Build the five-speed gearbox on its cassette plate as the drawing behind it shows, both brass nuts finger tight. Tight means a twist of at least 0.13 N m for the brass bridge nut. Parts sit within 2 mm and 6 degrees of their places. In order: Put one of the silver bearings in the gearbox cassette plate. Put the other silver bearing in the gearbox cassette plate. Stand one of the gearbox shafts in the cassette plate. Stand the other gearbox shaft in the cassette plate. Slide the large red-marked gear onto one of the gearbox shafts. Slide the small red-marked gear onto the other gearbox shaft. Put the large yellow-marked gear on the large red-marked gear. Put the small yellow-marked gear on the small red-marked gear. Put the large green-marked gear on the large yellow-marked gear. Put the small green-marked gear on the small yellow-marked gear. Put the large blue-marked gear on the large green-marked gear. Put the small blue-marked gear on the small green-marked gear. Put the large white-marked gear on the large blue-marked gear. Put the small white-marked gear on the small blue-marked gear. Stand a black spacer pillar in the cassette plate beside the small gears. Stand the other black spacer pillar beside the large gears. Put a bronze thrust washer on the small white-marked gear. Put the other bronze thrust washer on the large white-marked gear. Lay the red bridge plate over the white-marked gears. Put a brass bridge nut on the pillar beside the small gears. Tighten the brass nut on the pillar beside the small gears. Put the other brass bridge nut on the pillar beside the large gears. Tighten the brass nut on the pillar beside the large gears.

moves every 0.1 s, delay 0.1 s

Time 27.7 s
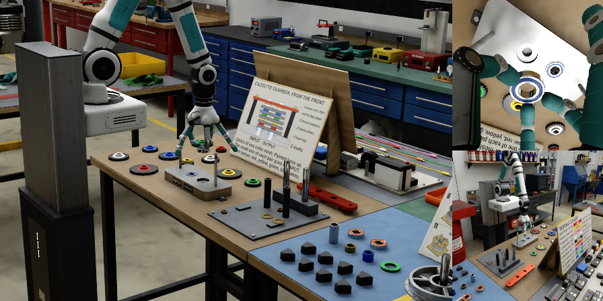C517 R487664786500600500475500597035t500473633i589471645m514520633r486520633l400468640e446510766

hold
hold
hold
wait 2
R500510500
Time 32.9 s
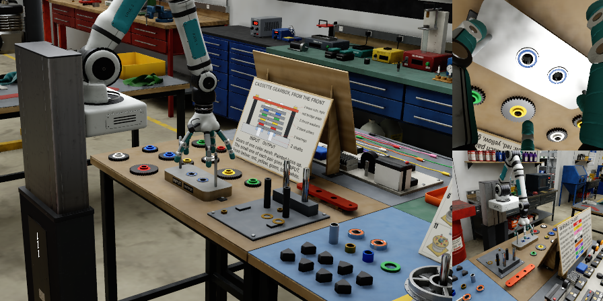C517 R487670786500600500475500597149t500417648i591470644m548566649r452567649l411471645e451513769

Rt500495499
Rm502503499
R500498499t500505499i497501499m499499499r501499499l504501500
R500495499t500510500i494502500m496495500r504495500l507502500
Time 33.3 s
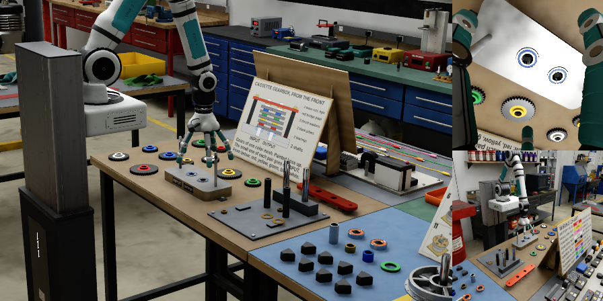C517 R487670786500600500475500597158t500410647i586472647m553572647r447572647l414472647e451513769

R499491499t500512500i492503500m494493500r505493500l509503500
R499488499t500510500i491503500m494492500r506492500l509503500
R500485499i490503500m494492500r506492500l510503500
R501483498t500505500i490503500m494491500r506491500l510503500
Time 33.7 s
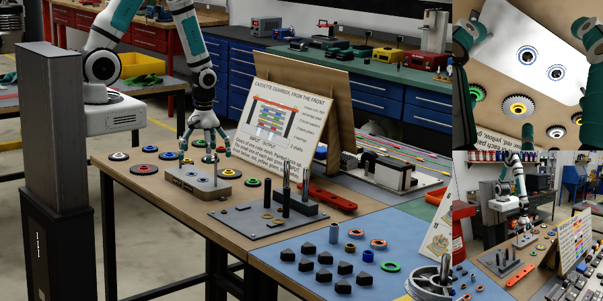C517 R487667786500600500475500597141t500423647i577475647m547565647r453565647l424475647e448512767

R502483497500501500500t500504500i490503500m494491500r506491500l510503500
R504484496500502500500t500505500i490503500m494491500r507491500l510503500
R507485496500502500500t500506500i490503500m494491500r507491500l511503500
R510487495500503500500t500507500i490503500m493491500r507491500l511504500
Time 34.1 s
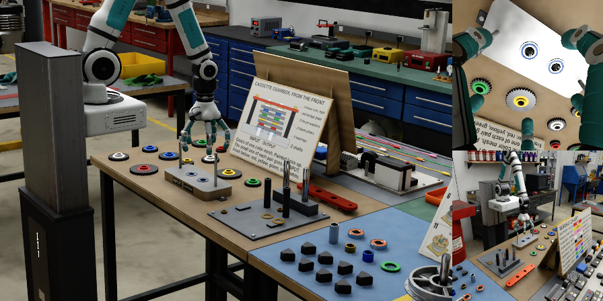C517 R488660785500600500477500597120t500430647i564479647m539554647r461554647l436479647e442508764

R513489493500503500500t500508500i490504500m493491500r507491500l511504500
R515491492500504500500t500508500i490504500m493491500r507491500l511504500
R517493491500505500500t500508500i489504500m493491500r507491500l511503500
R519495490500505500500t500508500i489504500m493491500r507490500l511503500
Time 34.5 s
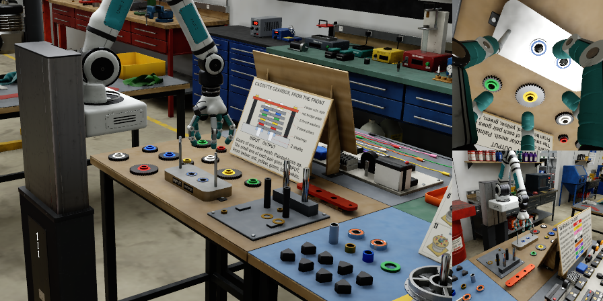C517 R493655783500600500482500598096t500439647i552483647m531543647r469543647l449484647e441507762

R519497490500505500500t500509500i489503500m493490500r507490500l511504500
R519499490500505500500t500510500i489503500m493490500r507490500l511504500
R519499490500505500500t500511500i488504500m493490500r507490500l511504500
R519500490500505500500t500511500i488504500m493491500r507490500l511504500
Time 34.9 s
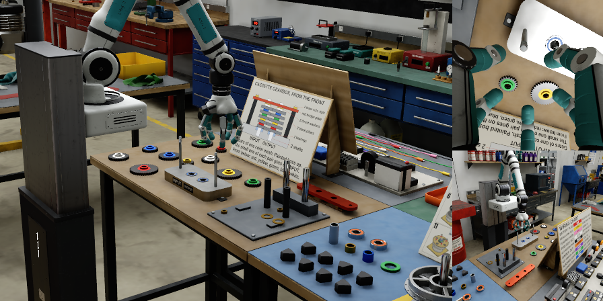C517 R502654779500600500489500599070t500450647i540487647m523532647r477532647l462488647e445509760

R519500490500505500500t500511499i488504499m496495499r504495499l511503499
R520500490500505499500t500511499i494502499m496495499r504495499l506502499
R519500490500505499500t500511500i495502500m497496500r503496500l504501500
R519500490500505500500t500511500i497501500r502497500
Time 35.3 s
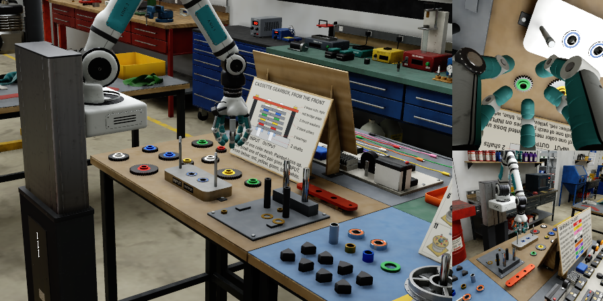C517 R511654775500600500497500600046t500464646i527491647m517524647r483523647l474492647e450511759

R519501490500506500500t500501499i495502498m498496498r502496498l505502498
R519500490500506500500t500501500i499500500m499499500r500499500l501500500
R519500490500505500500t500503500
R519500490500505499500t500503499i497501499m498498499r502498499l502501499
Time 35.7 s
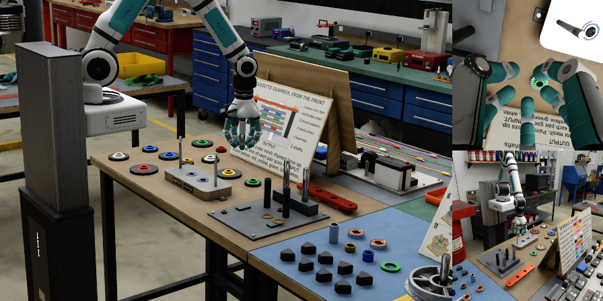C517 R519654771499600500505500600036t500471646i523493646m514520646r486519646l478493646e455514758

R519501490499505499500t500500501i501500500m501500500r500501500l499500500
R519500490499505500500t500499500i501500500m501500500r500501500l499500500
R519500491500505500500t500503500i497501499m498497499r502497499l504501499
R519500491500505499500t500501500i501500501m500501501r499501501l499500501
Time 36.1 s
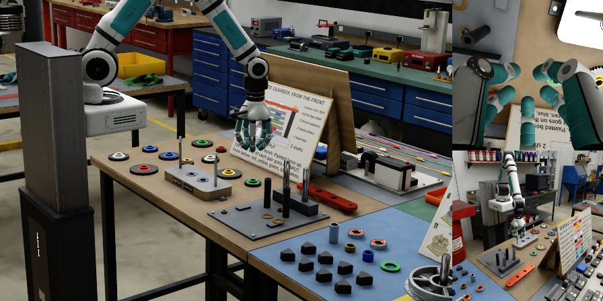C517 R528655767499600500513501599034t500473647i523493646m514520646r486520646l477493646e460517756

R519500490500505499500t500501500i499500500m499499500r500499500l501500500
R519500490500505500500i502499501m501502501r499502501l497499501
R519501490500505500500t500501500
R519500490500506500500
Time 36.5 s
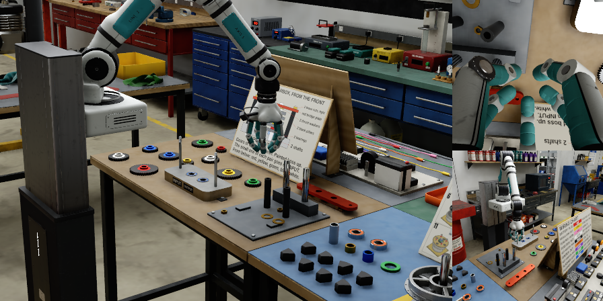C517 R537655763500600500521500598032t500474646i522493646m514519646r486519646l478493646e465521755

R518500491500505499500
R517500491500505499500
R516500492500505500500
R515500493500504500500
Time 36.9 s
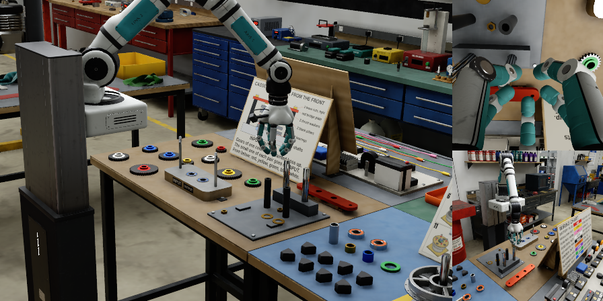C517 R546656759500600500528500596033t500475646i523492647m514520647r486520647l476492647e470524753

R512500494500503500500
R509500495500503499500
R507499496500502499500
R505499496500501500500
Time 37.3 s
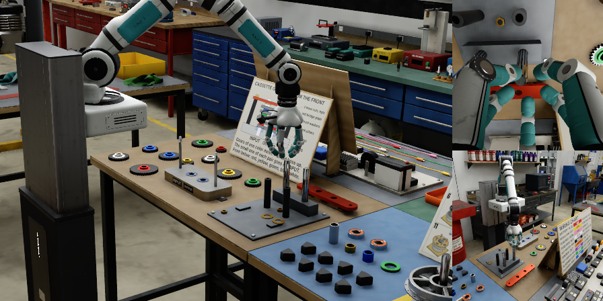C517 R552656756500600500534500594033t500475646i523492647m514520647r486520647l476492647e473528752

R503499497500501500500
R502499499
hold
hold
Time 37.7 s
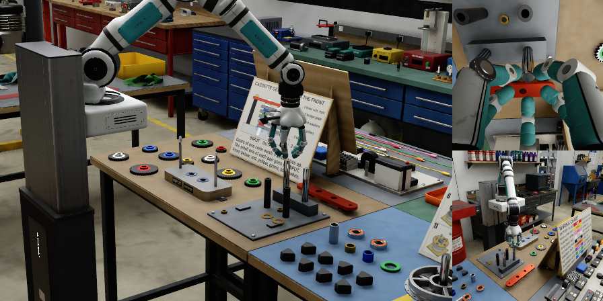C517 R554656755500600500535500594033t500475646i523492647m514520647r486520647l476492647e474529752

hold
R499499499
hold
R498499500
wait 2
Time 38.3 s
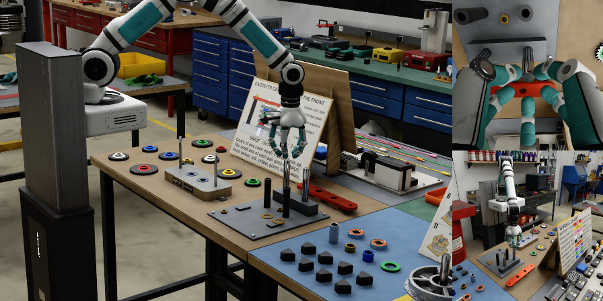C517 R553656755500600500535500594033t500475646i523492647m514520647r486520647l476492647e474529752

hold
R499511499
R499523499
R499533499
R500536500
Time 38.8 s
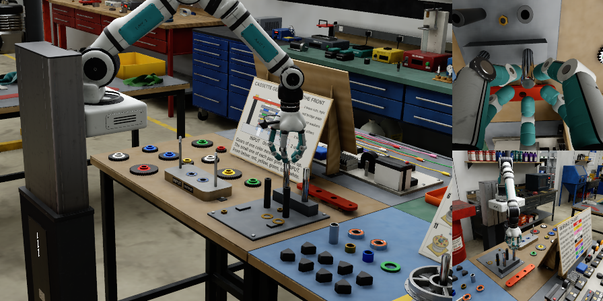C517 R553661755500600500535500594033t500475646i524492647m514520647r486520647l476492647e477531752

R499533500
R499525500
R498513500
hold
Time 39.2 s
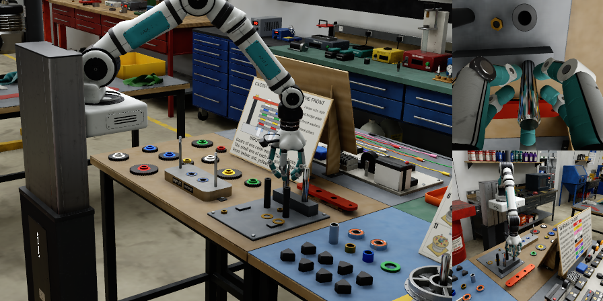C517 R554676755500600500535500594033t500475646i524492647m514520647r486520647l476492647e483539752

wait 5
R499499500
hold
hold
Rt500503500i496501500m498497500r502497500l504501500
Rt500504500i495502500m497495500r503496500l505502500
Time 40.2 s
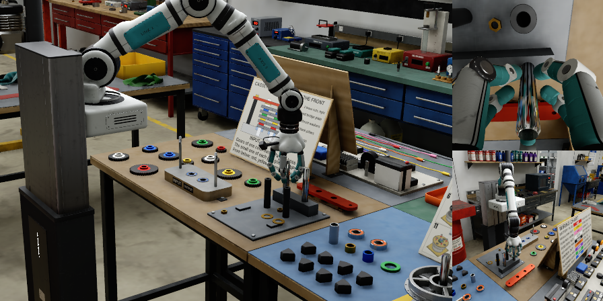C517 R554677755500600500535500594033t500475646i524492647m514520647r486520647l476492647e483540752

Rt500504500i495502500r503496500l505502500
Rt500504500i494502500m497495500r503495500l505502500
Rt500504501i494502500m497495500r503495500l505502500
Rt500504501i494502500m496495500r503495500l506502500
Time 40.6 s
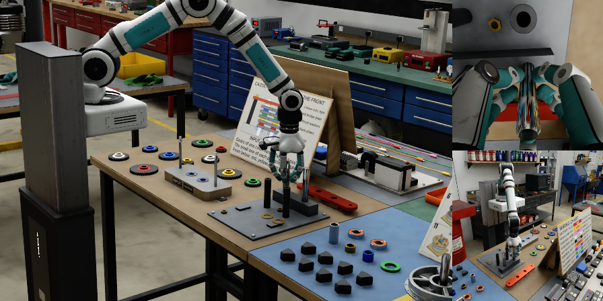C517 R554677755500600500535500594023t500480646i518494647m511515647r489516647l481494647e483540752

Rt500505500i498500499m496495499r503495499l506502499
Rm499499499r501499499l501500499
Rt500509495i486505492m492489492r507490493l512504493
Rt500515490i476508485m486481484r513482485l522507485
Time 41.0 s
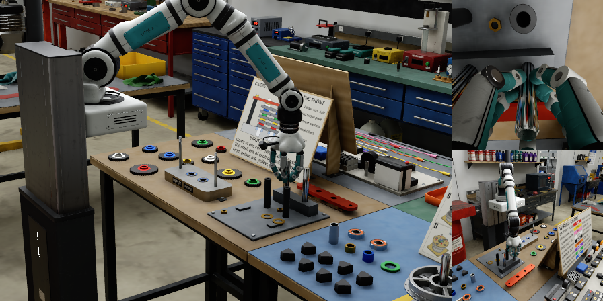C517 R553677755500600500535500594016t500484648i516495647m510513648r491513647l484495647e483540752

Rt500515490m486481485r514481486
hold
Rt500514492i479507487
Rr513482486
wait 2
R499489500
R499479500
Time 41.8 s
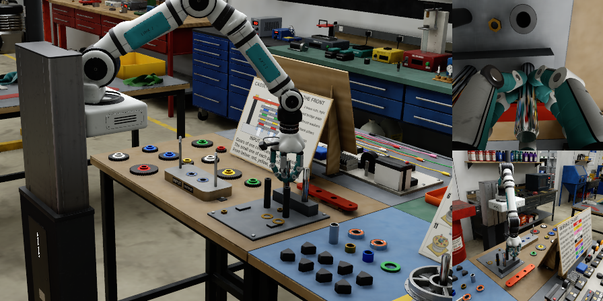C517 R553677755500600500535500594013t500485646i514495647m509511646r491512646l486495646e483540752

R498466500t500515491i478508485m486481485r514482485l522508485
R495458501t500516490i477509484m485480484r515481484l523508484
R487460506t500518488i474510481m483478481r517478481l526509481
R476468511t500520487i472510479m482476479r518476479l528510479
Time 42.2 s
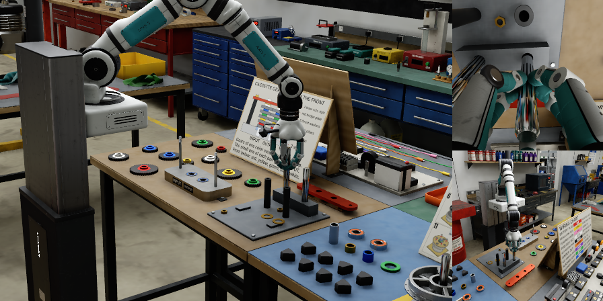C517 R553664755500600500535500594013t500485646i514495647m509511646r491512646l486495646e477532752

R465479515
R457488519
R453495521
R452499521
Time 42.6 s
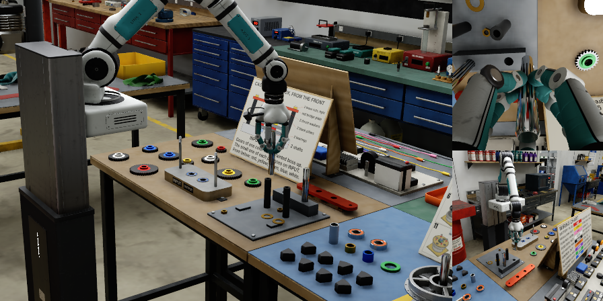C517 R539655762500600500535500594013t500485646i514496646m509511646r491512646l486496646e466521754

R452501520
R452501520
R452501521
R452501521
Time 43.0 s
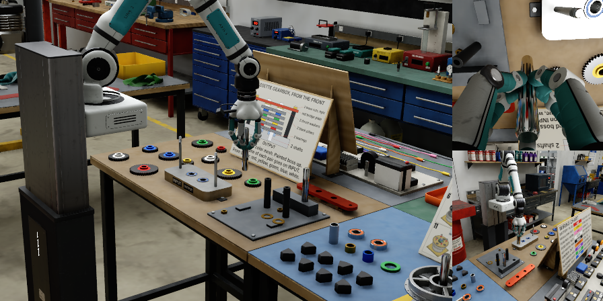C517 R518655771500600500535500594013t500485646i514496646m509511646r491512646l486496646e455513758

R452501520
R453502519
R458506518
R465511515
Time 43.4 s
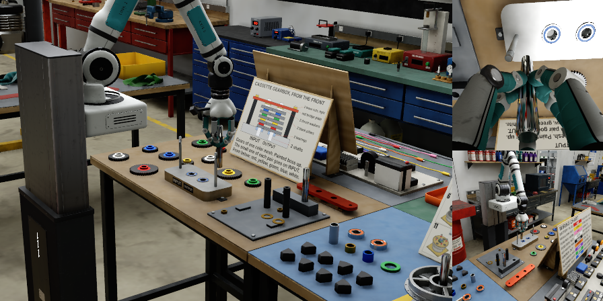C517 R497657780500600500535500594013t500485646i514496646m509511646r491512646l486496646e445509762

R477514509
R489514504
R496510500
R499505499
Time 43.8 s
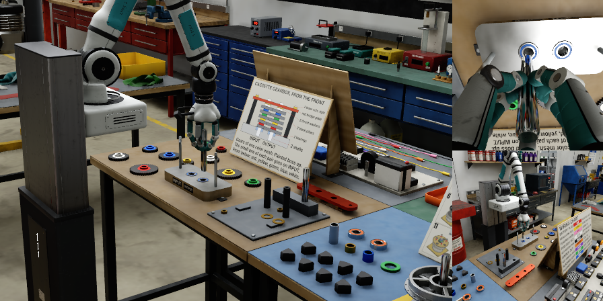C517 R487663785500600500535500594013t500485646i514496646m509511646r491512646l486496646e445509766

R499501499500501500500
hold
Rt500519488i472511479r519476478
hold
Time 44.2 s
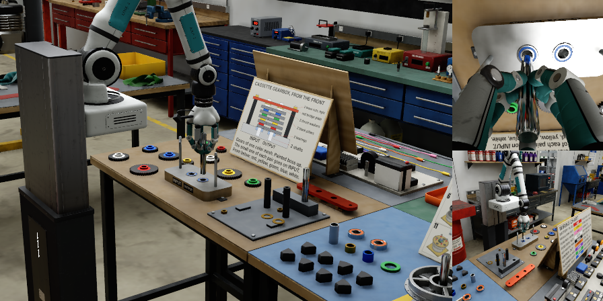C517 R486665786500600500536500593013t500485646i514496646m509511646r491512646l486496646e446510766

hold
hold
hold
R500498498
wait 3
R499507499
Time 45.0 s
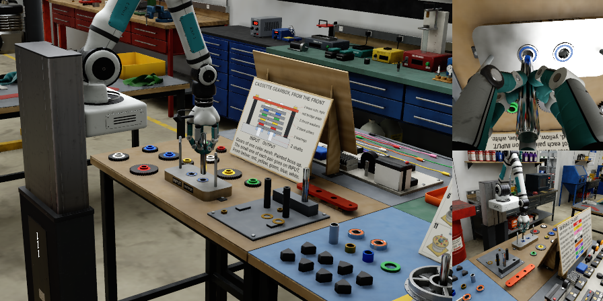C517 R487665785500600500536500593013t500485646i514496646m509511646r491512646l486496646e446510766

R498514500
R499514500
R500510499
R499510498
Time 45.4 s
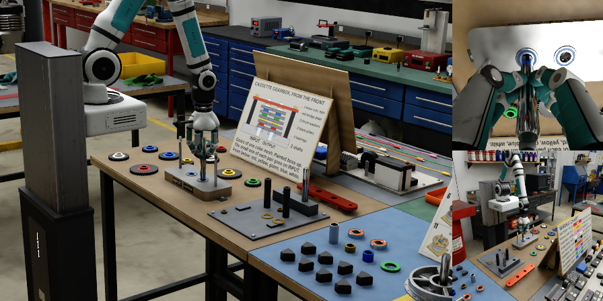C517 R486670786500600500536500593013t500485646i514496646m509511646r491512646l486496646e451513769

R499512499
R499514499
R500514499
R500508499
